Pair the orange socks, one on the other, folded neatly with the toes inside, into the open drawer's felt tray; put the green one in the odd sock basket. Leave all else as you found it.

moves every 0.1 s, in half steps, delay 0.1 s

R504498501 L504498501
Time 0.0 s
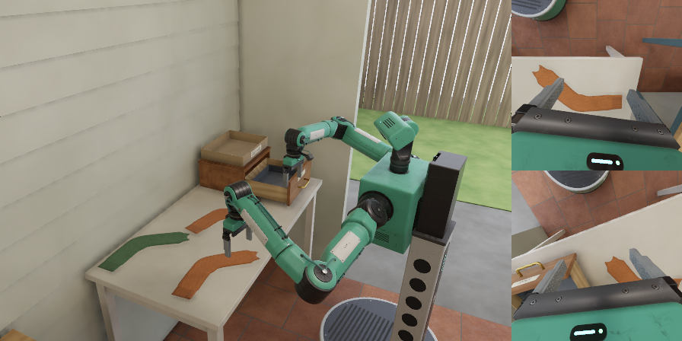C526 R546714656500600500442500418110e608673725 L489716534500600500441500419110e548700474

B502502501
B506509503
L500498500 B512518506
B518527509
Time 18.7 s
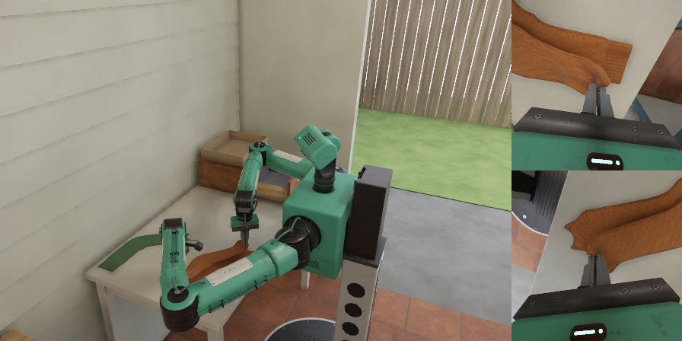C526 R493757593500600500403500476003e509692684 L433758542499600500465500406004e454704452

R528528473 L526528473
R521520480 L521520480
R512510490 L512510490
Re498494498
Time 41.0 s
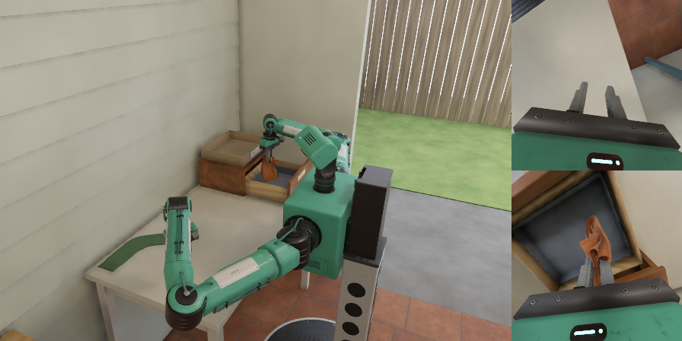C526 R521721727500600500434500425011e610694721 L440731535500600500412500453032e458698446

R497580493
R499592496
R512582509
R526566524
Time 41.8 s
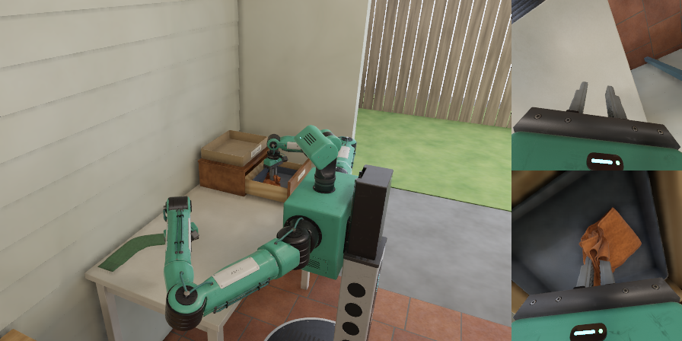C526 R528752734500600500434500425011e619698719 L440730535500600500412500453032e458698446

R524522523
R519516518
R512508511
hold
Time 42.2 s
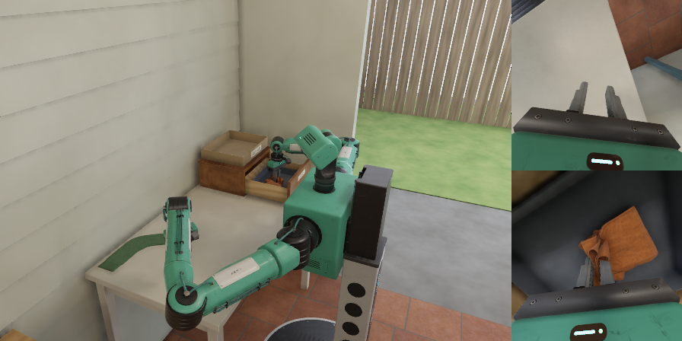C526 R532756739500600500434500425011e623698717 L440730535500600500412500453032e458698446

hold
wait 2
R507498506500500500540
R512494511500500500540
R519492516500500500540
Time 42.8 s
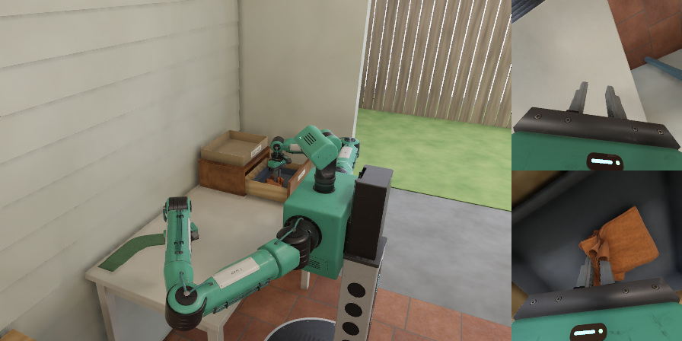C526 R533756740500600500434499425011e623698717 L440731535500600500412500453032e458698446

R522488521502500500540
R527490528502500500540
R528494530500500500527
R530498531
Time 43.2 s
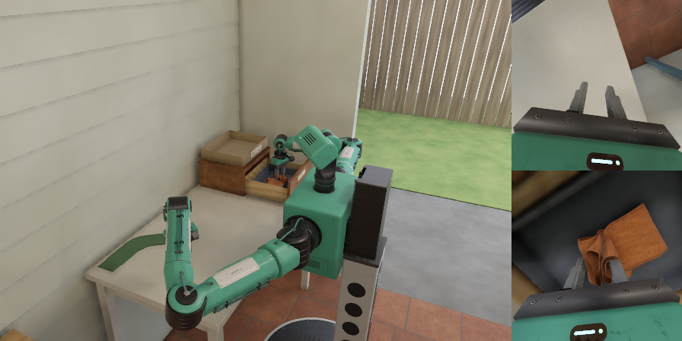C526 R537755745499600500433500425050e627698716 L440730535500600500412500453032e458698446

R532498533
R532498533
R528492530
R519470518
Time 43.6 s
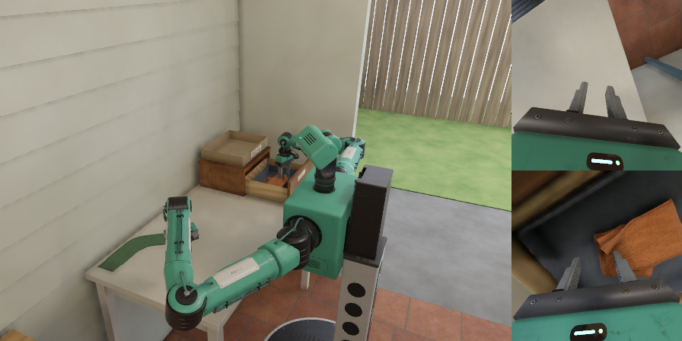C526 R544755752499600499433499425055e630698715 L440730535500600500412500453032e458698446

R509446506
R497424493
R486414479
R468424457
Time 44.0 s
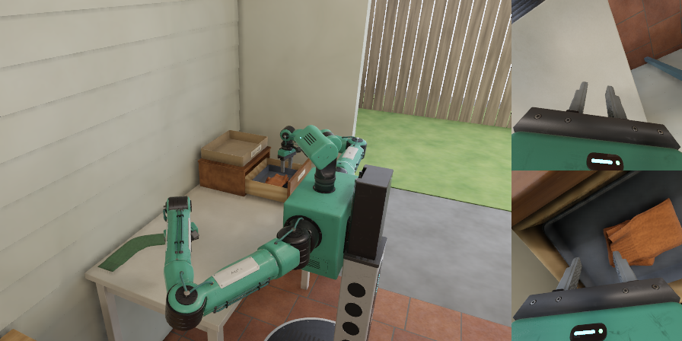C526 R546744754499600500433499425055e630697714 L440730535500600500412500453032e458698446

R452440437
R446452427
R446456427e456492515
R454464437e459490512
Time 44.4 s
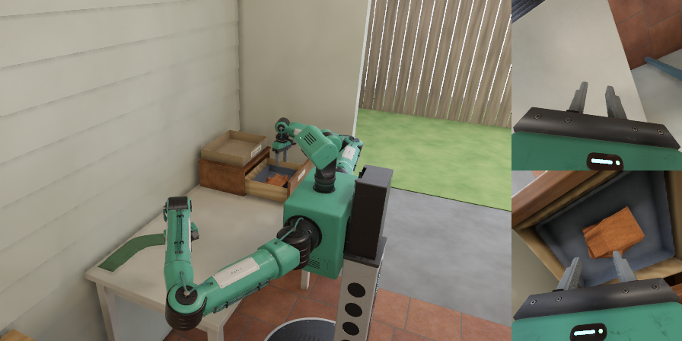C526 R537731742500600500434500425055e624697717 L440731535500600500412500453032e458698446

R465472450e465492509
R481484472e480496506
hold
hold
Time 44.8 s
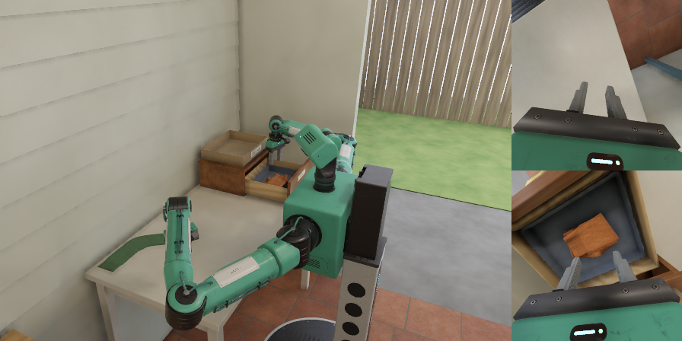C526 R529724732500600500433500425055e618695719 L439731535500600500412500453032e458697446

hold
R484498476502498502495
R467498452503494505500
R451498433505492505500
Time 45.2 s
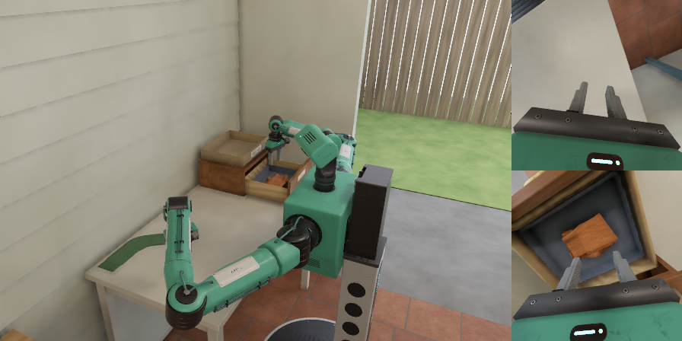C526 R528725730499600500434499425051e617695719 L440730535500600500412500453032e458697446

R443498421507490507500
R438498416506490509500
R438498416506490509500e443486509
R438498414504490509500e435484509
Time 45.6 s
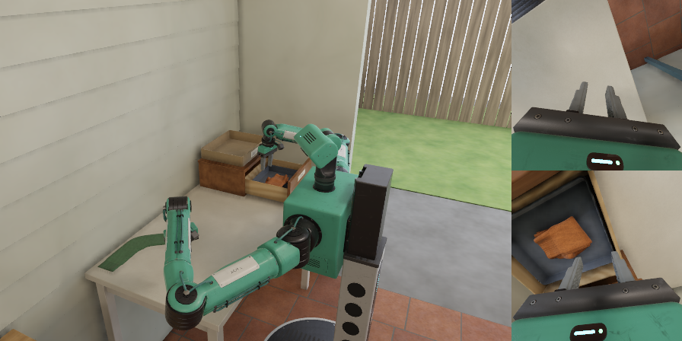C526 R514725712493600505440500420050e605694722 L440731535500600500412500453032e458697446

R436498413504490509500e429484508
R435500417504490509500e423492507
R433502419506490509500e416492503
R431506420506490509500e412494500
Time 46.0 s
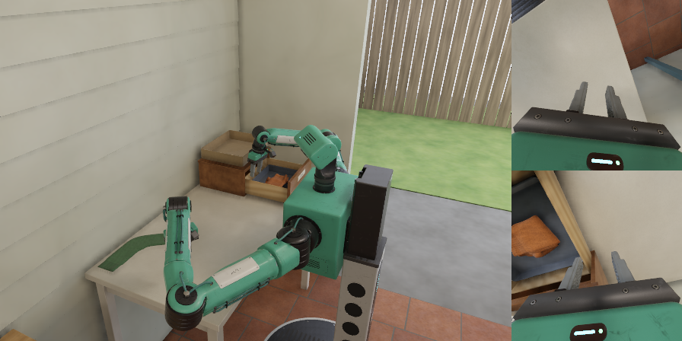C526 R501725696487599508445500416050e593692723 L439730535500600500412500453032e458697446

R428506422506488509500e409494495
R426510425504490509500e402494488
R425512429504492509500
R422514433502490509500
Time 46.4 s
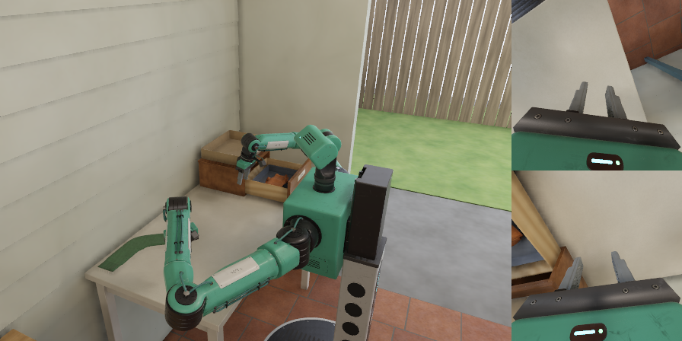C526 R485727679480597511452500412050e573690722 L440731535500600500412500453032e458698446

R420518434502490509500
R416520440502492511500
R416522442502492511500
R416522444502492509500
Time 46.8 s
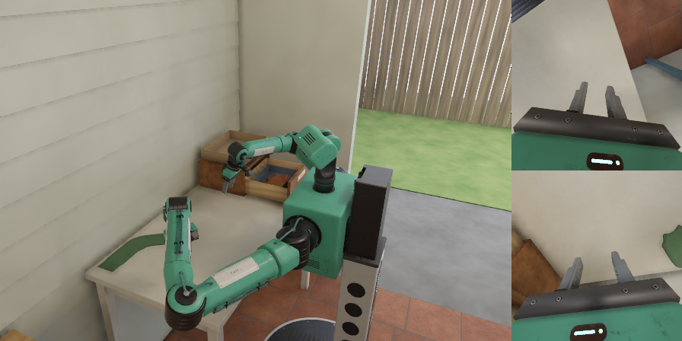C526 R467731664473596512458499409050e552691717 L439731535500600500412500453032e458698446

R413522445502492509500
R413524447504492511500
R415524448504490511500e428508454
R415524446502490511500
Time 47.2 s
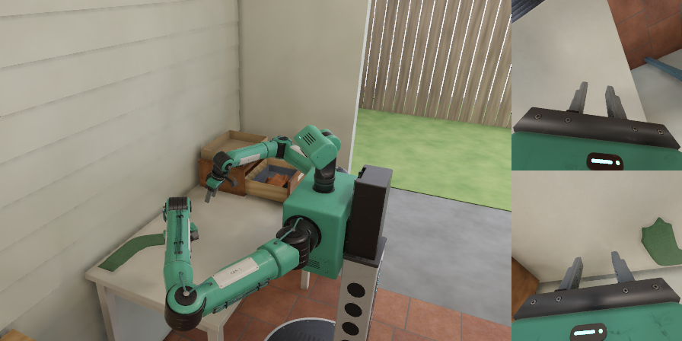C526 R445737651466593512464499407050e530694705 L439731535500600500412500453032e458697446

R413522445502492511500
R413524447502492509500
R413522447502492509500
R415522448504492511500
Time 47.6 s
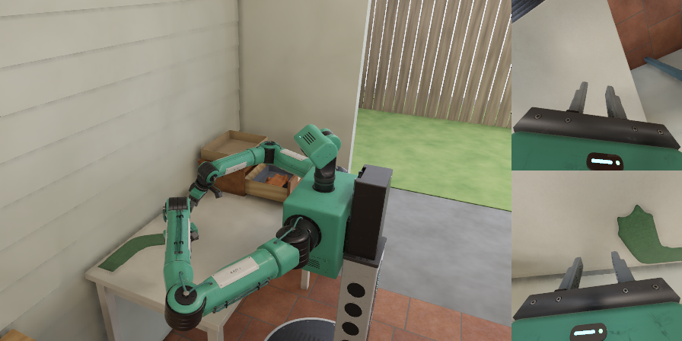C526 R428742640460591511470499405050e519696696 L439731535500600500412500453032e458697446

R415524448504492511500
R415524448502490511500
R414522450502490511500
R414522450502492509500
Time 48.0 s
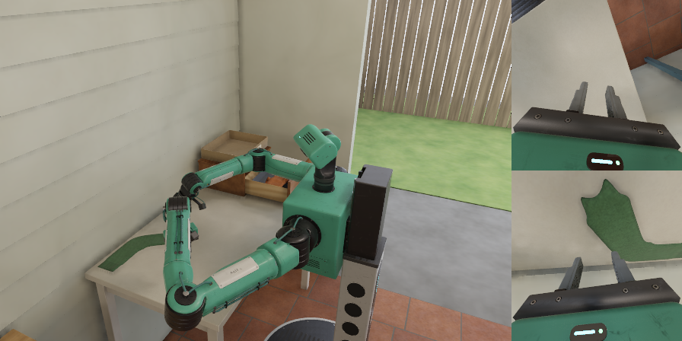C526 R409747627453588510476499403050e506699681 L439731535500600500412500453032e458697446

R413522447504492509500
R415522448504492511500
R416520450502492511500
R429516459502494509500
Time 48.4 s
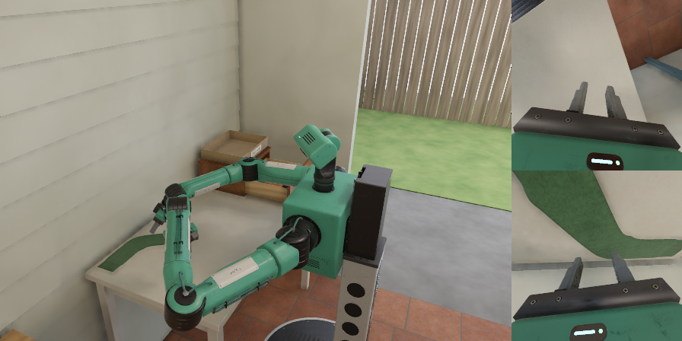C526 R389753615448585509482500402050e496703662 L439731535500600500412500453032e458697446

R447512469503494507500
R472504486
R492498500
hold
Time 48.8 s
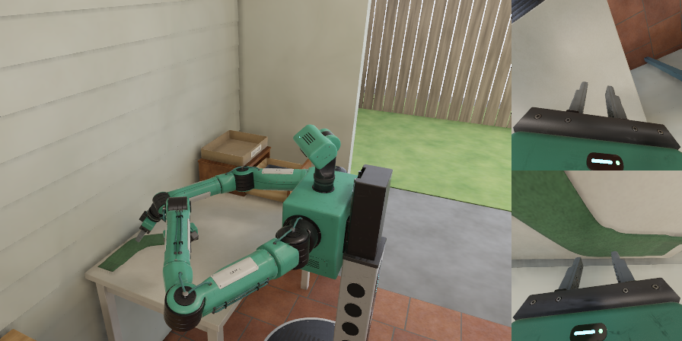C526 R377756607444582508486501401050e491705646 L439731535500600500412500453032e458697446

R504498503500500502500
hold
hold
hold
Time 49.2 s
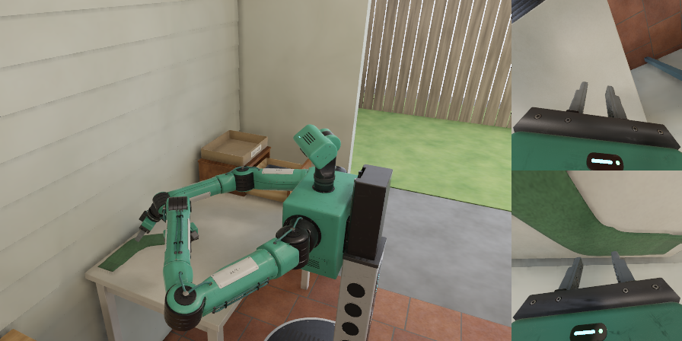C526 R377756608443582508486500401050e491705647 L439731535500600500412500453032e458697446

hold
R504496503
R505496503
hold
R504498503
hold
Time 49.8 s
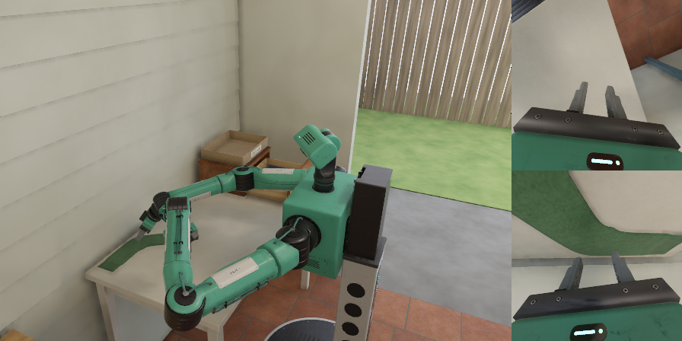C526 R377756608443582508486500401050e491705647 L439731535500600500412500453032e458697446

hold
R502518500
R502538500
R502548500
R502542500
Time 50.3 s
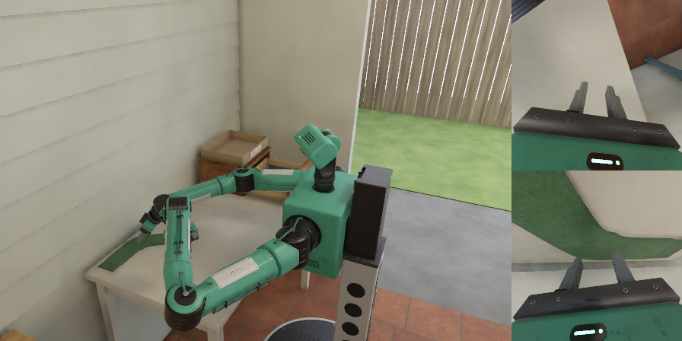C526 R377761608443582508486500401050e491708646 L439731535500600500412500453032e458697446

R502526500
hold
hold
R504514501498502498500
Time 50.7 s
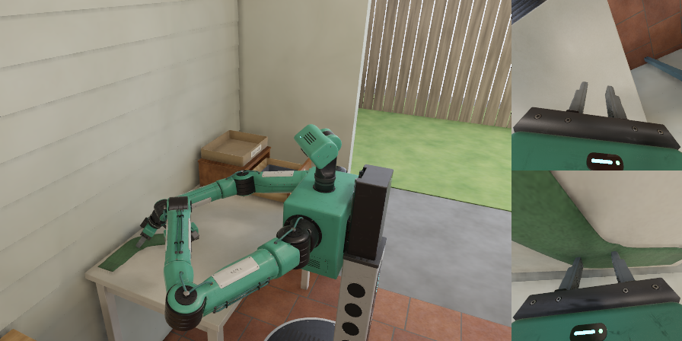C526 R377765608442581508486500401050e491710645 L440730535500600500412500453032e458697446

hold
R504514501500500498500
hold
R504514501498500498490
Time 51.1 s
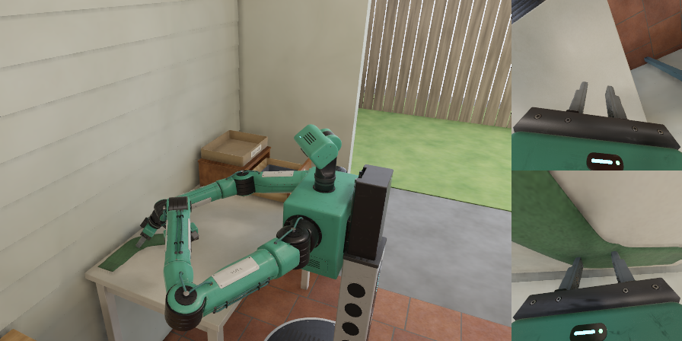C526 R377765608442581508486500401050e491710646 L440731535500600500412500453032e458697446

R508510500498500498490
R512506500500500498490
R512506500501500496490
R512506500499500496490
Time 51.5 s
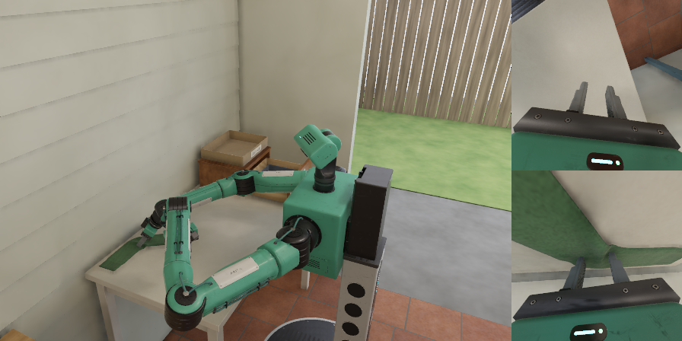C526 R377765608442581508486500401039e491710647 L439731535500600500412500453032e458697446

R510506500498500498490
R510506500500500500490
R510504500500500498490
R512498502498500498490
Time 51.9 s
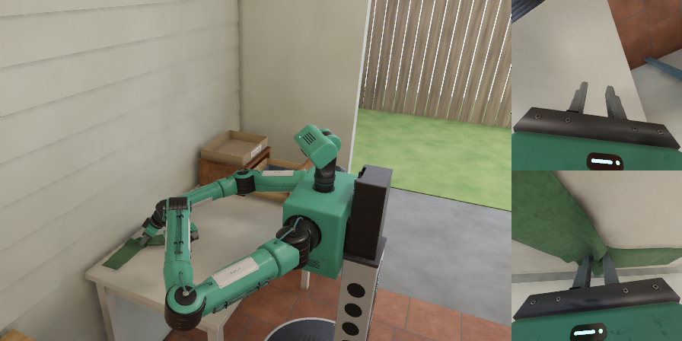C526 R379765608442581508486500401020e492710648 L440731535500600500412500453032e458697446

R519476508498502498494
R527450518500502500495
R537424528500500500500e513468554
R544410536e522462564
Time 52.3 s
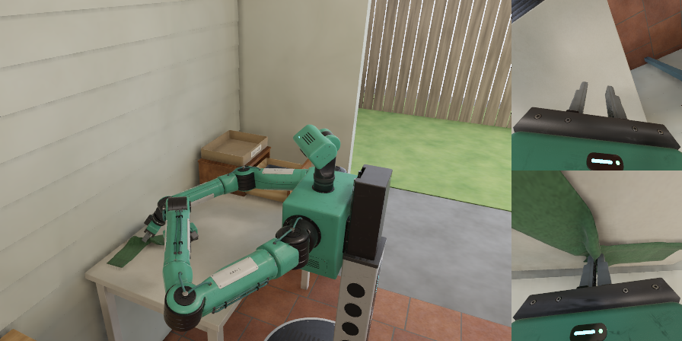C526 R382760610443582508485500401004e493707654 L439731535500600500412500453032e458697446

R547410549498504498500e525458565
R549414559499512496490
R549422567497514493500
R548424573497514493500
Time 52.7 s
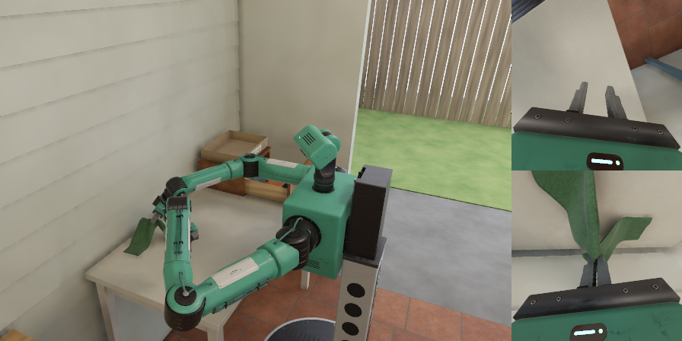C526 R393739621445583510480499402004e500695672 L439731535500600500412500453032e458697446

R548426575497516495500
R548426573497516495500
R548426573497516493500
R548428573497514493500
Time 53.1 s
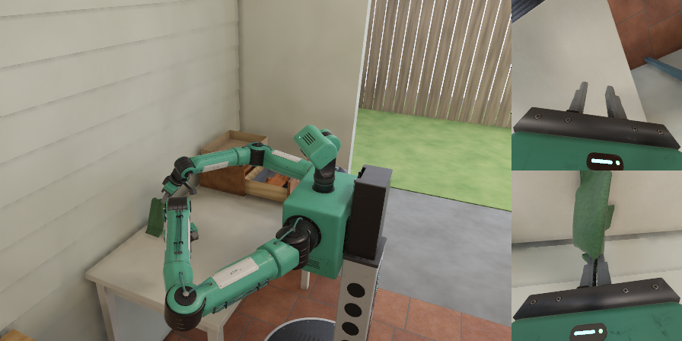C526 R402726635449585514471498404004e506688681 L439731535500600500412500453032e458697446

R546428573497514495500
R548428573497516495500
R548426573499516494500
R548426573499514494500
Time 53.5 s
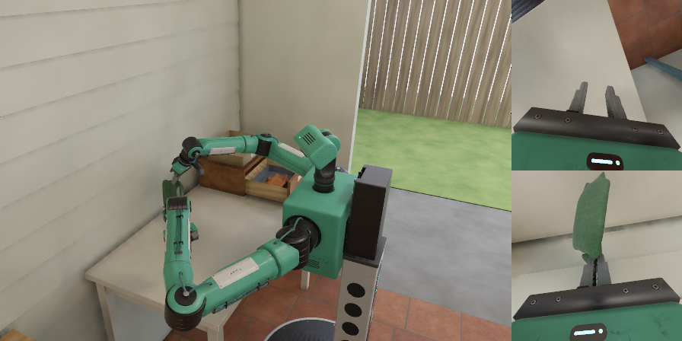C526 R412710651454587517461497408004e515681690 L439731535500600500412500453032e458697446

R548428573497516495500
R549430571497516495500
R548428573497516495500
R548426573497516495500
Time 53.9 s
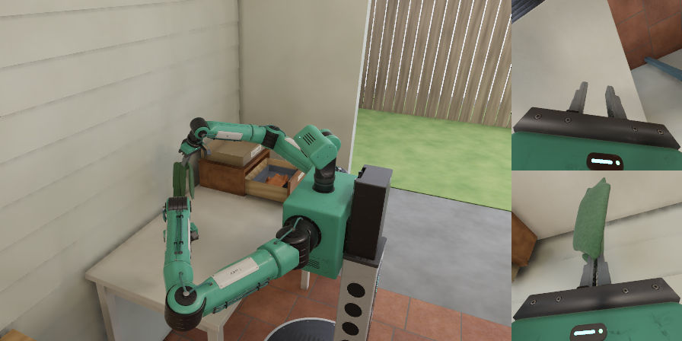C526 R422695667460589520450497413004e523673696 L439731535500600500412500453032e458697446

R549426571497514493500
R549428571499514494500
R549428571499516496500
R549428571499516496500
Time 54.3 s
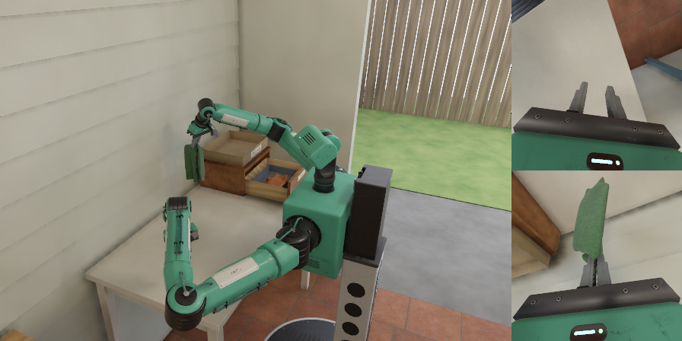C526 R432679683466591522441498419004e531666700 L439731535500600500412500453032e458697446

R549428571497514495500
R548430573497514493500e526454493
R552434576499516494500e528452494
R553440580499516496500e530454494
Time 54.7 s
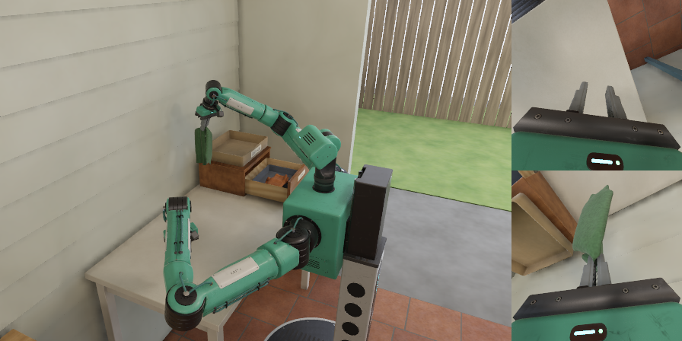C526 R442663698472593524433499426004e537658700 L439731535500600500412500453032e458698446

R553454589498516498500e529466498
R554464593498516498500
R552478595500514498500
R551490598502514500500
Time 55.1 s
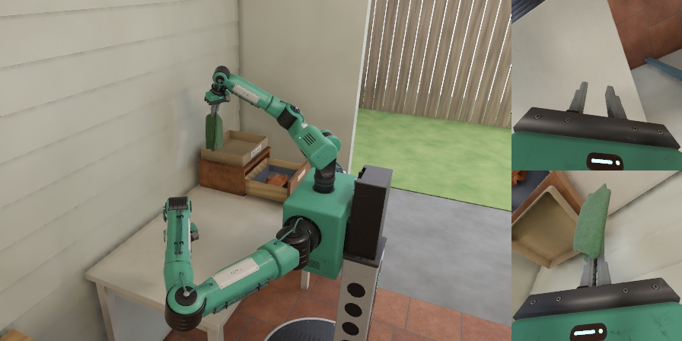C526 R453653717477594525424499434004e545651700 L440731535500600500412500453032e458698446

R553498601502514500500
R551500598500514500500
R542502582500512500500
R532502562502510500500
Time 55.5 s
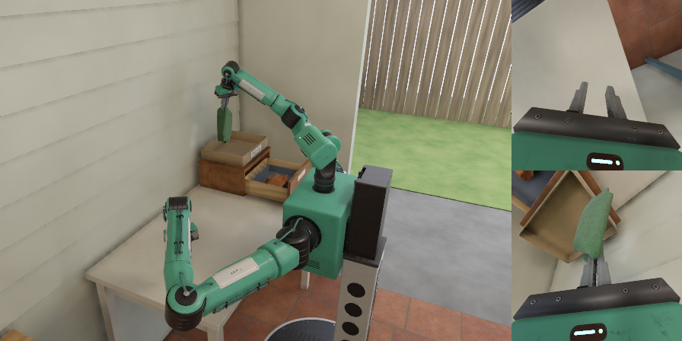C526 R464652739480594527418499442004e550651703 L440730535500600500412500453032e458698446

R520500533
hold
hold
hold
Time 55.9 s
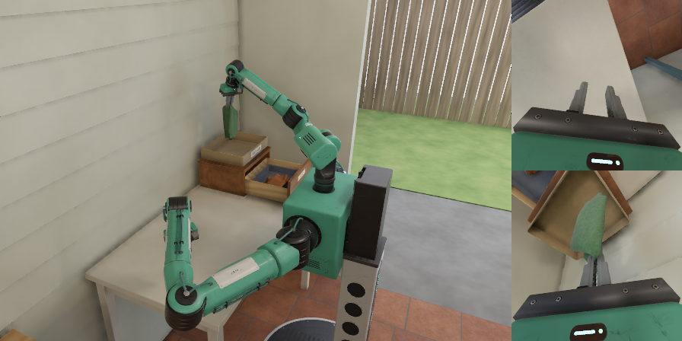C526 R468653748481594529416500446004e551652705 L440731535500600500412500453032e458698446

hold
R502498498
R503498496
hold
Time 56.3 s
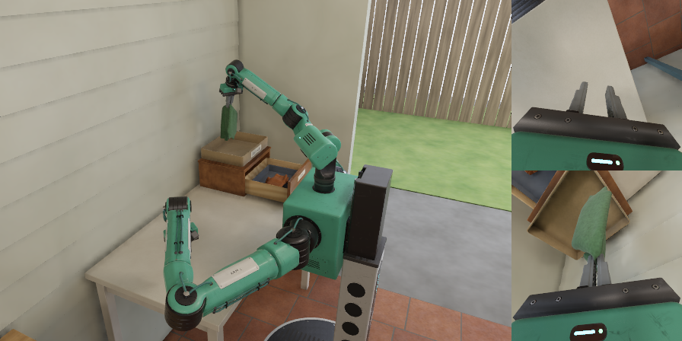C526 R468652748481594529416500446004e551652704 L440731535500600500412500453032e458698446

hold
R502498498
hold
hold
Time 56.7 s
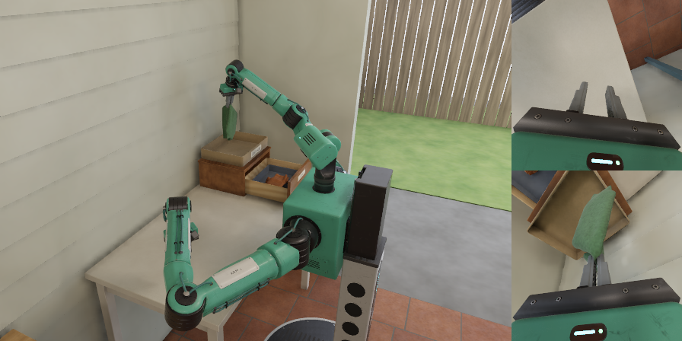C526 R468652747481594529416500446004e551652705 L440731535500600500412500453032e458698446

hold
hold
hold
hold
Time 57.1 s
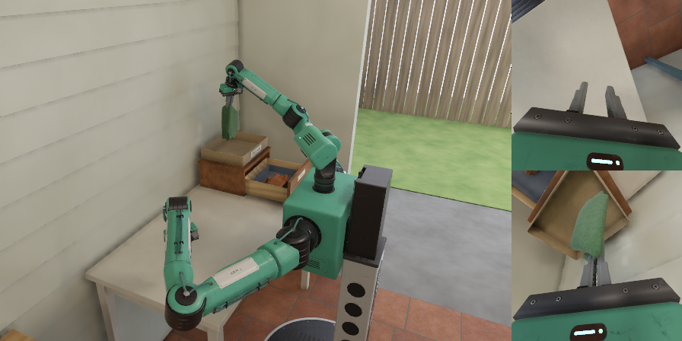C526 R468652747481594529416500446004e551652704 L440731535500600500412500453032e458698446

hold
hold
hold
hold
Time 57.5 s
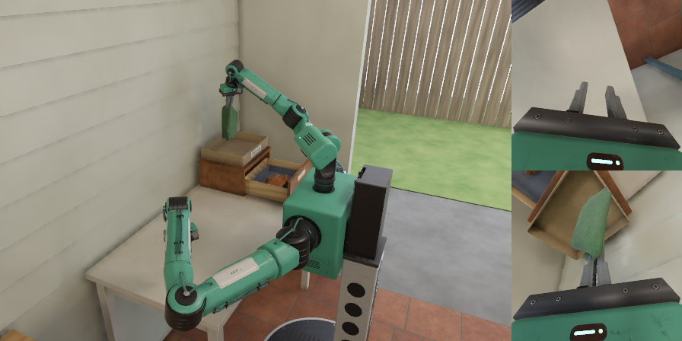C526 R468652747481594529416500446004e551652704 L440731535500600500412500453032e458698446

hold
hold
hold
hold
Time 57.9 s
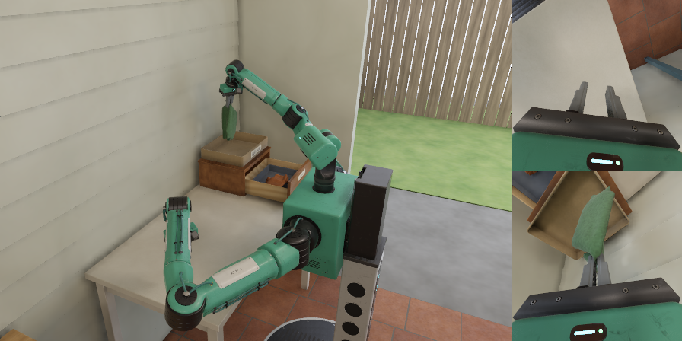C526 R468652747481594529416500446004e551652704 L440731535500600500412500453032e458698446

hold
hold
hold
hold
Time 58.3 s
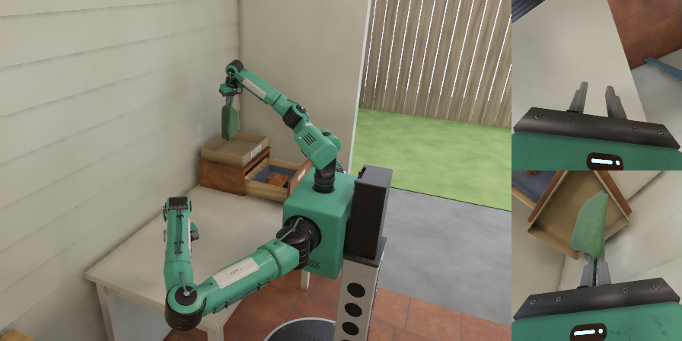C526 R468652747481594529416500446004e551652704 L440731535500600500412500453032e458698446

hold
hold
hold
hold
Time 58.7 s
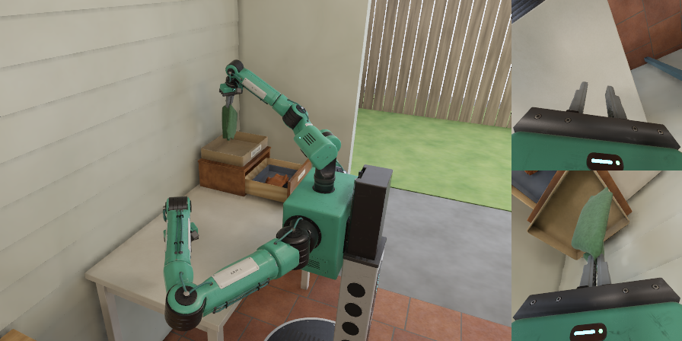C526 R468652747481594529416500446004e551652704 L440731535500600500412500453032e458698446

hold
hold
hold
hold
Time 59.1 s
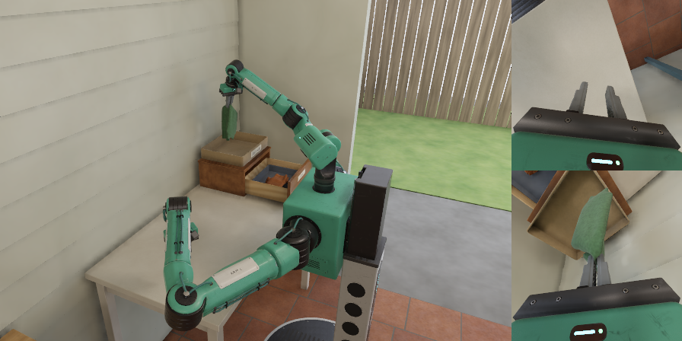C526 R468652747481594529416500446004e551652704 L440731535500600500412500453032e458698446

hold
hold
hold
hold
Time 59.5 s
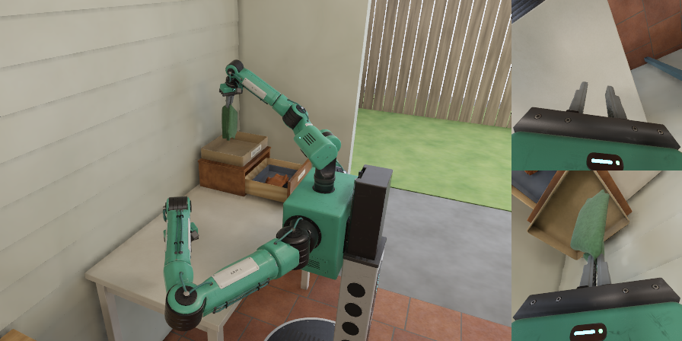C526 R468652747481594529416500446004e551652704 L440731535500600500412500453032e458698446

hold
hold
hold
hold
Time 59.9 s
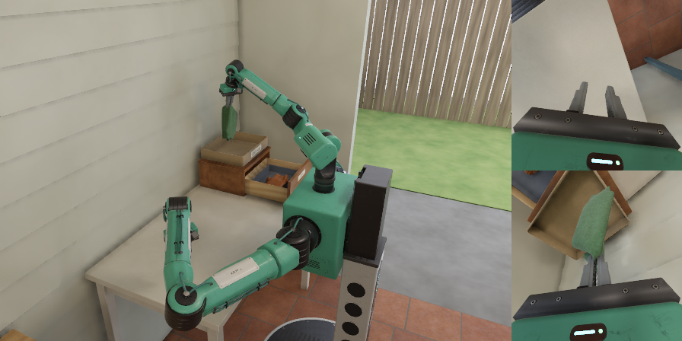C526 R468652747481594529416500446004e551652704 L440731535500600500412500453032e458698446

hold
hold
hold
hold
